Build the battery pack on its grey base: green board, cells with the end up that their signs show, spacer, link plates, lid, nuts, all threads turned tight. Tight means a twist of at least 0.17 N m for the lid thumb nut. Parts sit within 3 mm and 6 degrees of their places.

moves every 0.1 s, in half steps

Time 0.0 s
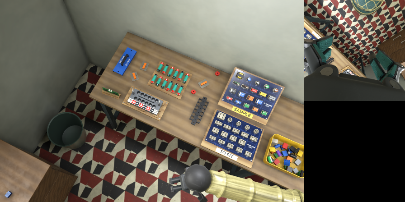C570 R539780264500600500401500483112e653744229

hold
R498498499
R498494499e500494500
R500486500e500486500
R500480500e500478500
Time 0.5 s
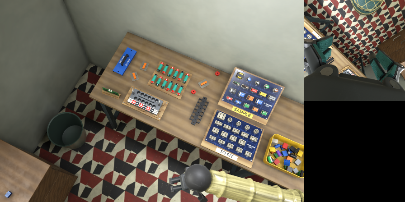C570 R539779264500600500401500483112e653742229

R500474500e500472500
R498468499e500466500
R499460497e500462500
R499454497e500458500
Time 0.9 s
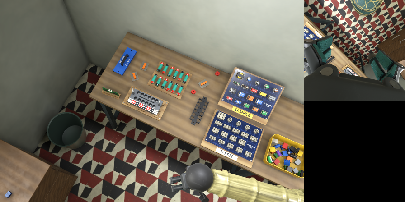C570 R539772263500600500401500483112e653735229

R500450500e498456499
R500450500e498456499
R498454499e498458499
R498458499e500458500
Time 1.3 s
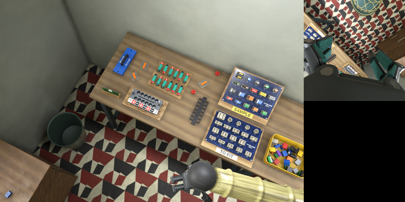C570 R539761263500600500401500483112e652726229

R500460500e500458500
R500460500e500460500
R500458500e500460500
R498460499e500460500
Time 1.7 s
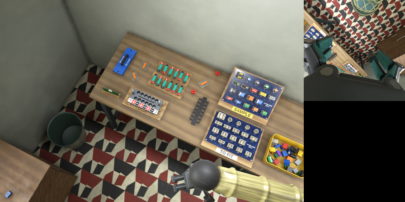C570 R539752264500600500401500483112e652717229

R498460499e500458500
R498460499e500458500
R500458500e500458500
R500458500e500460500
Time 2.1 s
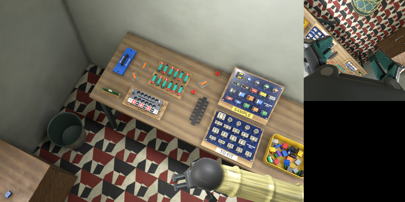C570 R539743264500600500401500483112e652708229

R500460500e500460500
R498462499e499460502
R498458499e500458500
R498458499e500458500
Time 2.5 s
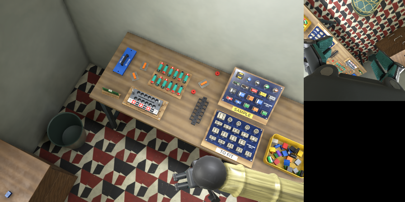C570 R539734264500600500401500483112e652699229

R500458500e500458500
R500456500e500458500
R498458499e500460500
R498460499e500460500
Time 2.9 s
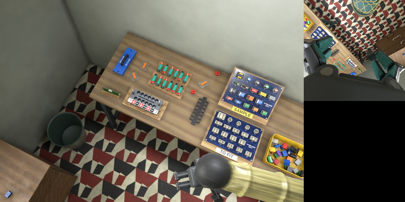C570 R539725264500600500401500483112e652690229

R498460499e500460500
R500460500e500460500
R500458500e500458500
R500460500e500458500
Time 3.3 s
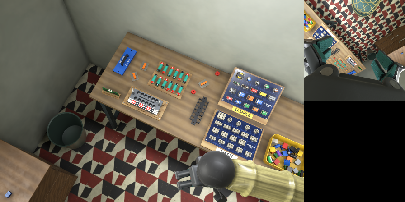C570 R539718264500600500401500483112e652681229

R498458499e500458500
R498458499e500460500
R498460499e500460500
R500462500e500460500
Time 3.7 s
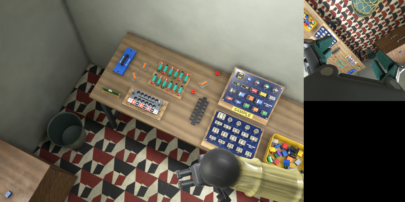C570 R539709264500600500401500483112e652672229

R500458500e500460500
R499458497e500460500
R499458497e500460500
R498460499e500460500
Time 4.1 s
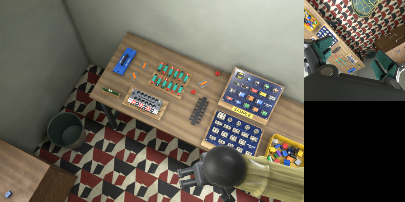C570 R539700263500600500401500483112e652664229

R500462500e500460500
R500462500e500460500
R498458499e500460500
R498460499e499460502
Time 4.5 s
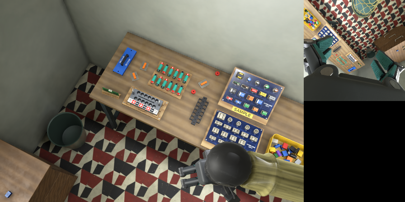C570 R539692264500600500401500483112e652655229

R498464499e501460503
R500472500e504462502
R500480500e502472501
R500486500e500484500
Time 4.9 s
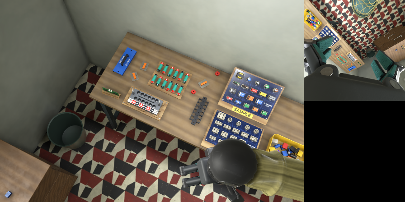C570 R539684264500600500401500483112e653647229

R498490499e500494500
R498494499
hold
hold
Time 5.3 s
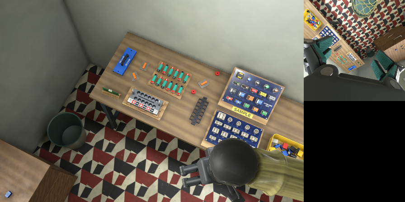C570 R539683264500600500401500483112e653646229

B500500502
B502500507
B504500515
B505500523
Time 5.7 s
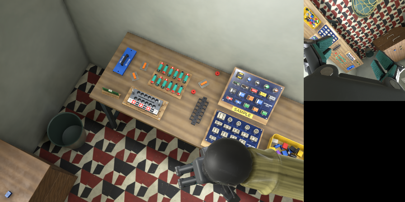C570 R535683264500600500402500480112e650646232

B507500531
R496500500 B509500538
B511500545
B512501552
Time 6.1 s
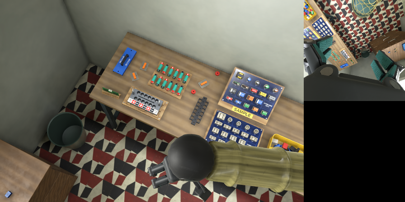C570 R516683265500600500405500468112e636646246

B514501558
R496500498 B515501563
B516501567
B517501573
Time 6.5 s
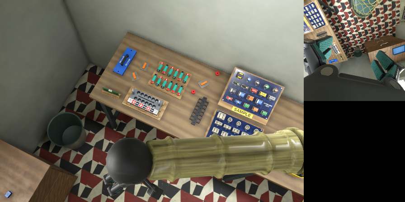C570 R491683264500600500412500453112e610646267

R496498498 B518501576
B519501580
B520502582
B520502584
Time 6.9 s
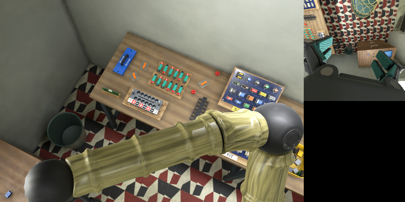C570 R452683252500600500428500431112e571646285

B520502581
B520502582
B520502582
B519502581
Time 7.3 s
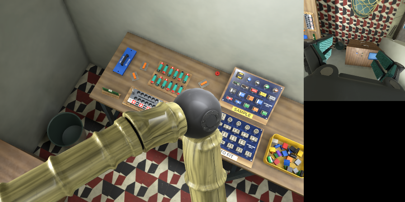C570 R420683232500600500447500415112e527646294

B519502578
B518502575
B517502571
B516501566
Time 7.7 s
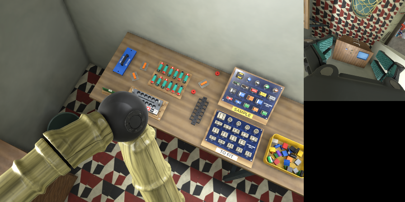C570 R397683208500600500468500405112e486646292

B515501561
B513501558
B512501552
R503500499 B510501544
